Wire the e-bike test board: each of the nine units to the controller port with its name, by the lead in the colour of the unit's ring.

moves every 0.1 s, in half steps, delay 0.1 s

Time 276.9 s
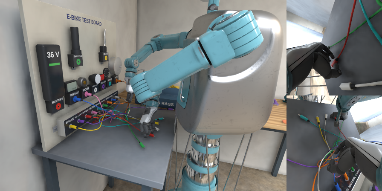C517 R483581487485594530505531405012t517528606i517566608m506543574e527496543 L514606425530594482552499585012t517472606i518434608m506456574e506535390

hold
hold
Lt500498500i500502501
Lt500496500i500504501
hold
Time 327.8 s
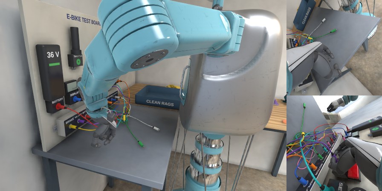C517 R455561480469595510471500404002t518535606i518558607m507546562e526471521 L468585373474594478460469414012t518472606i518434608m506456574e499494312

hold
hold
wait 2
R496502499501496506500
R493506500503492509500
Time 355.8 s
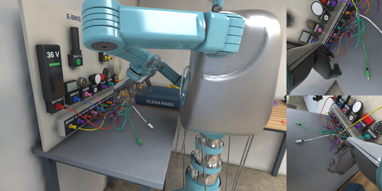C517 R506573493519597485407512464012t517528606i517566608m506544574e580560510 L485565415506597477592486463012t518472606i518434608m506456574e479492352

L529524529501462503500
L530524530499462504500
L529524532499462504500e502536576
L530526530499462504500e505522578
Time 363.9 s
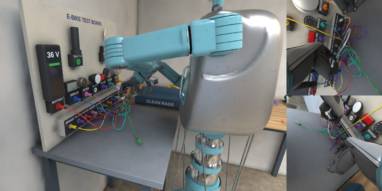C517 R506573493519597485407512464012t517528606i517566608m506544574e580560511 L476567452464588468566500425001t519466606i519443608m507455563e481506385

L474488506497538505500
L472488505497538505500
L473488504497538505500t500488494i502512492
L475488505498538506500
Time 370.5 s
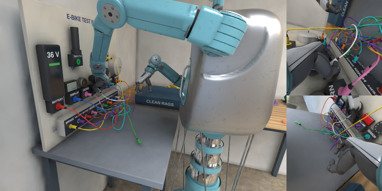C517 R506573493519597485407512464012t517528606i517566608m506544574e580560510 L443563462454587517466500406000t519464606i519444608m507455563e481474384

L507500497
L509500497t500484490i504520485m500500499
L512500496t500487493i504517488
L513498495
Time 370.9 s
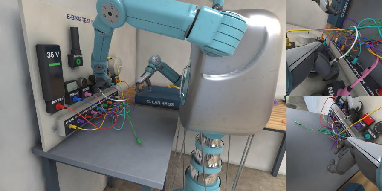C517 R506573493519597485407512464012t517528606i517566608m506544574e580560510 L445563461454587517466500406000t516464605i519444608m507455562e481473383

L513498495
L509500497
hold
hold
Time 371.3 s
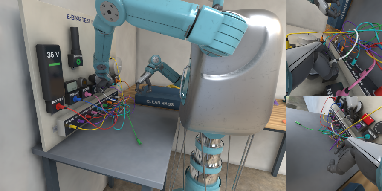C517 R506573493519597485407512464012t517528606i517566608m506544574e580560510 L447562460454587517466500406000t515465606i519444608m507455562e481472381

hold
hold
hold
L498500499
hold
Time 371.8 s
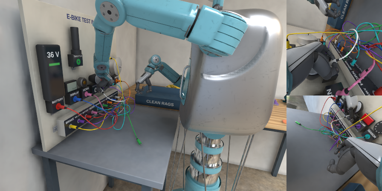C517 R506573493519597485407512464012t517528606i517566608m506544574e580560510 L447562460454587517466500406000t515465606i519444608m507455562e481472381

hold
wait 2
R498510503506498509500 L518494495
R496520507511496520500 L537492489
R496528509514494526500 L554496484502496501500
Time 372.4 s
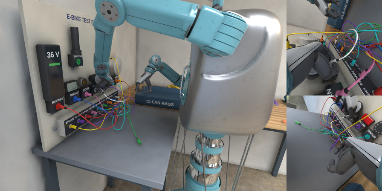C517 R506575494512599489407507463012t517528606i517566608m506544574e583561510 L451562459455587517466500406000t515465606i519444608m507455562e481471379

R494532513516494530500 L567508483501494503500
R494534513516494533500 L574522483501490503500t504486493m500500501
R494534513516494533500 L578530485501484503500t504483492i504518486
R495534514516496533500 L579536483501482503500t504482491i504519485
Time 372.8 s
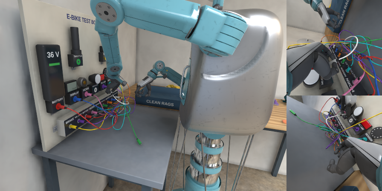C517 R504581496493600499409493459012t517528606i517566608m506544574e595562507 L464564456452587514472500404000t515465606i519444608m507455562e479477370

R494534513515498535500 L578538485501482506500t504480488i505521483e492562494
R494534513514500533500 L577540487501480506500t505479487i505521482e494562508
R495534514514502533500 L576540488501480506500e498566521
R497530512511502529500 L574544487501480506500t505479488e503572528
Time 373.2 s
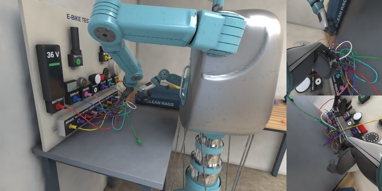C517 R501588500469595509413476456012t517528606i517566608m506544574e607561502 L480572452448585508486500401000t515465605i519444608m507455563e477491371

R496524509510502524500 L573546489500478507500e509580537
R497514505505502513500 L568552493500474507500e519604537
R499504502501500506500 L562558494500472507500e532624531
L551566496500470507500e544632520
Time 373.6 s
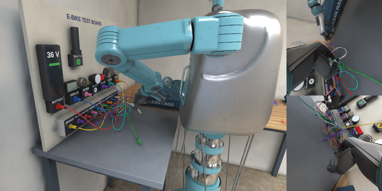C517 R500593502456589515417466456012t517528606i517566608m506544574e611561500 L495583450443582499503500400000t516465606i519444608m507455563e481512378

L542568499500474507500e554624513
L527562499498484506500e549596499
L513552499498492503500e538566487
L503542499e530546481
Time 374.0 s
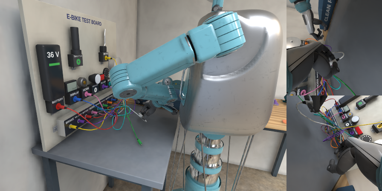C517 R500592502456588515417466456012t517528606i517566608m506544574e611560500 L503596449441580489519500402000t516465606i519444608m507455563e491533379

L501536498e525538478
L501530498e520530482
L500526500e515524486
L500522500e512518489
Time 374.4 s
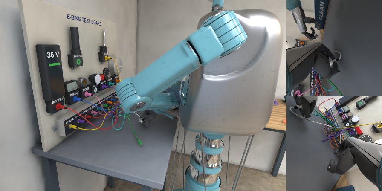C517 R500592502456588515417466455012t517528606i517566608m506544574e611560500 L503603449441580488520500402000t516465605i519444608m507455563e496540375

L503518499t505477486i505522484e512516489
hold
hold
R500502500 L504504498
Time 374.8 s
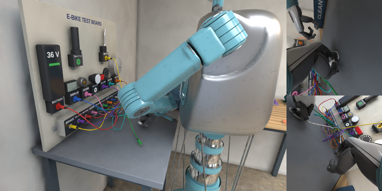C517 R500592502456588515417466456012t517528606i517566608m506544574e611560500 L503605450441580488519500402000t514464604i519444608m507455563e497542374

L504496498
L504490498
L503486499
L501482498
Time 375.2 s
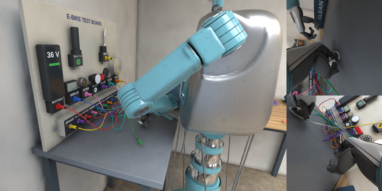C517 R500593502456588515417466456012t517528606i517566608m506544574e611560500 L503603449441580488519500402000t515464605i519444608m507455563e496541374

L500478500
L498484499
hold
hold
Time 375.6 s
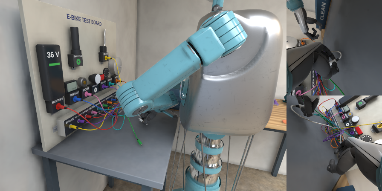C517 R500592502456588515417466456012t517528606i517566608m506544574e611560500 L503600449441580488519500402000t515464605i519444608m507455563e496540373

hold
L499502502502500489500
L499504502506500477500
L498504499506500470500
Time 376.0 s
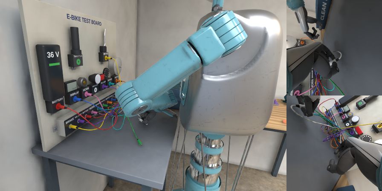C517 R500592502456588515417466456012t517528606i517566608m506544574e611560500 L503600449447584490519500402000t515464605i519444608m507455563e495539371

L498506499506500466500
L500506500508500464500e483480472
L500506500508500464500
L497506501508500464500
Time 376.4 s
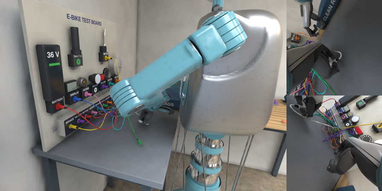C517 R500593502456588515417466456012t517528606i517566608m506544574e611561500 L504602450470595494519500402000t516464605i519444608m507455563e492536365

L498508499506500466500
L498510499505500475500
L498514499503500485500
L498518499502500494500
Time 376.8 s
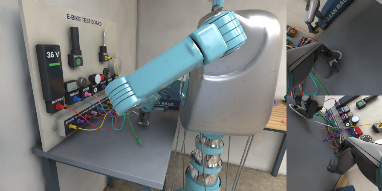C517 R500592502456588515417466456012t517528606i517566608m506544574e611561500 L504604450489599498519500402000t516464605i519444608m507455563e490534361

L500516500
L502510501498500511500
L502506501494500523500
R500500500 L503506499493500532500
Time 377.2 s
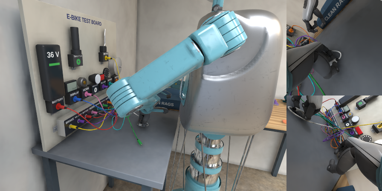C517 R500592501456588515417466455012t517528606i517566608m506544574e611561500 L504606450482598497519500402000t516464605i519444608m507455563e492536362

L501506498492500536500e514518526
L501506498493500539500
L500506500493500539500
L501506498491500538500
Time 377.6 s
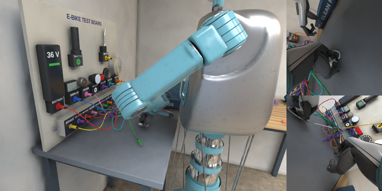C517 R500592501456588515417466456012t517528606i517566608m506544574e612560500 L504606450457590493519501402000t516464605i519444608m507455563e495540368

L501506498490500539500
L501506498491500535500
L499506497494500527500
L498502496496500517500
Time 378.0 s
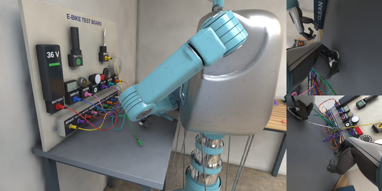C517 R501592501456588515417466456012t517528606i517566608m506544574e612560500 L503605450438578489519500402000t515464605i519444608m507455563e499544373

L498496496e499498509
L497490498
L497486498
L498482499
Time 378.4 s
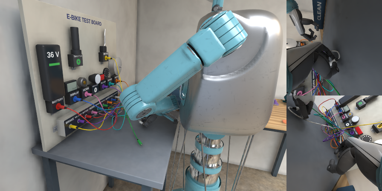C517 R500592502456588515417466456012t517528606i517566608m506544574e611561500 L503603449436576488519500402000t516464605i519444608m507455563e498543374

L500478500t505479487i505522484
L500484500t504480489i504520486
Lt504480488
hold
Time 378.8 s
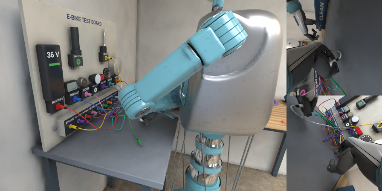C517 R500592501456588515417466456012t517528606i517566608m506544574e612561500 L503600449436576488519500402000t516464605i519444608m507455563e498542374

hold
L499502502501500491500
L499504502503500481500
L498506499506500473500
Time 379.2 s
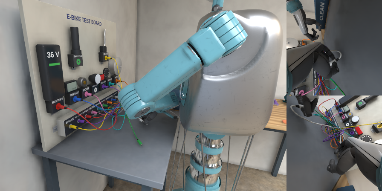C517 R500592502456588515417466456012t517528606i517566608m506544574e612560500 L503600449441580488519500402000t516464605i519444608m507455563e497542372

L498506499507500468500
L498506499505500467500e484482474
L498508499505500467500
L497508501508500467500
